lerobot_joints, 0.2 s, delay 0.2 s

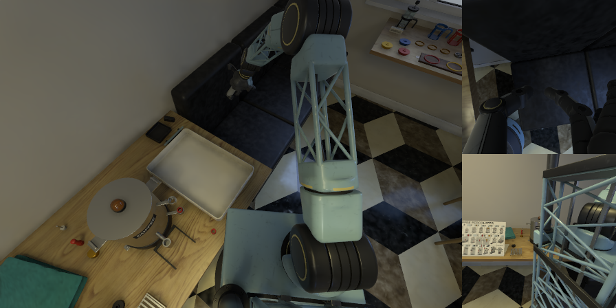R joints -8 55 9 84 13 26 44, 870 263 112, 22 28 -94, 74 -68 -3, 20, tips 0 -23 176, 30 124 157, 0 21 178, -30 123 158. Torso joints 570. Base. Camera 7 209 925, 50 4 -86, 8 -100 0
{"j1.pos": -8.4, "j2.pos": 54.8, "j3.pos": 8.7, "j4.pos": 83.5, "j5.pos": 13.2, "j6.pos": 26.4, "j7.pos": 44.2, "grip.pos": 13, "thumb_x.pos": 0.0, "thumb_y.pos": -22.8, "thumb_z.pos": 176.3, "index_x.pos": 30.3, "index_y.pos": 124.2, "index_z.pos": 157.1, "middle_x.pos": 0.0, "middle_y.pos": 20.8, "middle_z.pos": 178.3, "ring_x.pos": -30.3, "ring_y.pos": 123.2, "ring_z.pos": 158.4, "t1.pos": 570.4, "forward.pos": 0.0, "left.pos": 0.0, "turn_left.pos": 0.0}

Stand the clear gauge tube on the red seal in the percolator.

{"j1.pos": -23.0, "j2.pos": 55.8, "j3.pos": -1.2, "j4.pos": 79.5, "j5.pos": 3.1, "j6.pos": 35.6, "j7.pos": 80.8, "grip.pos": 13, "thumb_x.pos": 0.0, "thumb_y.pos": -22.9, "thumb_z.pos": 176.2, "index_x.pos": 30.3, "index_y.pos": 124.2, "index_z.pos": 157.1, "middle_x.pos": 0.0, "middle_y.pos": 20.7, "middle_z.pos": 178.2, "ring_x.pos": -30.3, "ring_y.pos": 124.5, "ring_z.pos": 157.6, "t1.pos": 570.8, "forward.pos": 0.0, "left.pos": 0.0, "turn_left.pos": 0.0}
